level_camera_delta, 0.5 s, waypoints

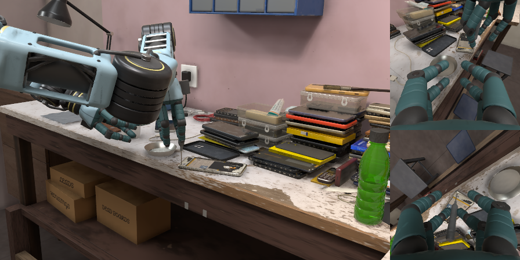R -48 281 935, 14 99 -7, -19 10 98, 44, tips 19 -30 131, 19 30 131, -19 10 129, -19 -14 131. L -157 293 1024, 89 42 -16, -17 0 -98, 20, tips 19 18 131, 19 -18 131, -19 -18 131, -19 18 131. Camera 1070, 0 27 96, 100 -1 0

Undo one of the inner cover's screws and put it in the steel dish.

R500498500500500501501i500500500m500485493r500518492 L500501500500500500499t500500499i500500499m500500499r500501499
